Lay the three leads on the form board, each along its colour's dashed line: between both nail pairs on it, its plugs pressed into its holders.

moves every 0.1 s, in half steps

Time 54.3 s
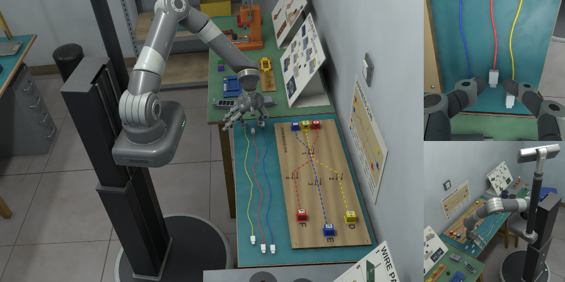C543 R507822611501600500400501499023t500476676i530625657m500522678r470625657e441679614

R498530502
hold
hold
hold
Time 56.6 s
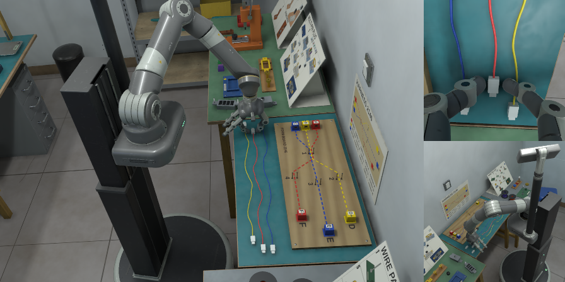C543 R507831612501600500400501500023t500475676i530625657m500522678r470625657e444684615

Rm500496500
Rt500505500m500496500
Rt500506500m500496500
R496500499m500496500
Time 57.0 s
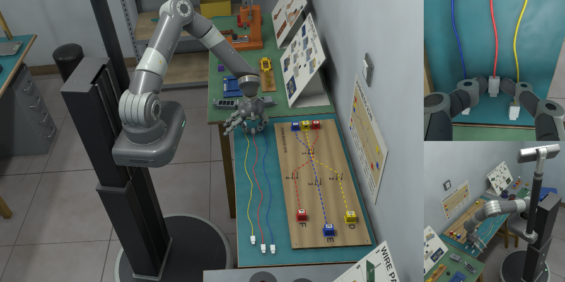C543 R507831612501600500400501500015t500479676i530625657m500517678r470625657e444684615

R496484499t500506499m500495500
R502464500t500503498m500496498
R518456499t500508496i500495504m500487494r500495504
R537462497t500512494i500493506m500479490r500493506
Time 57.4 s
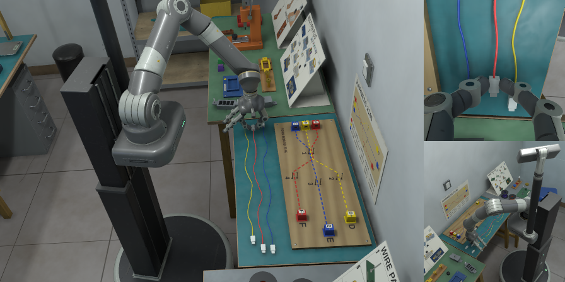C543 R508824612501600500400501500012t500481676i530624658m500516678r470624658e443681614

R563468497t500514494i500493506m500478490r500493506
R584472495i500492506r500492506
R594472495500500502500i500492506r500492506
R598474495i500492506r500492506
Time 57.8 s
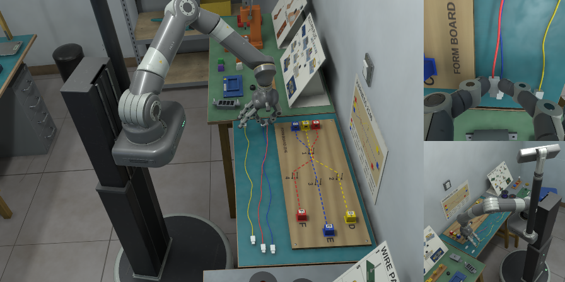C543 R525818612500600500400500500010t500482675i530614665m500515677r470614665e451683611

R599482493i500492505r500492505
R596492495i500492505r500492505
R591502494i500492505r500492505
R580510496i500492505r500492505
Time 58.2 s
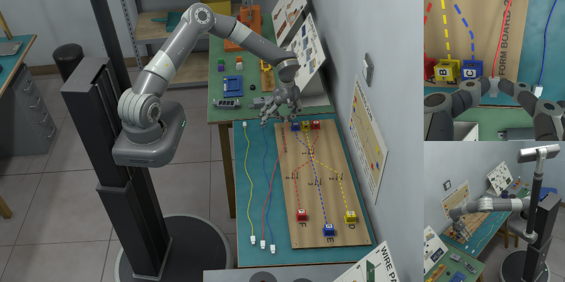C543 R546816611500600500400500500010t500482675i530605671m500515677r470605671e465691607

R553518497
R527520499
R508512501
hold
